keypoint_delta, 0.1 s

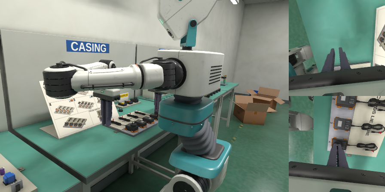R 99 354 1124, 0 100 0, -81 0 59, 3. L -162 326 808, 0 100 0, -81 0 58, 16. Base. Camera 1227, 1 23 97, 100 -5 0

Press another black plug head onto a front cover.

R500507500496499502504499497 L500500500 B500500500
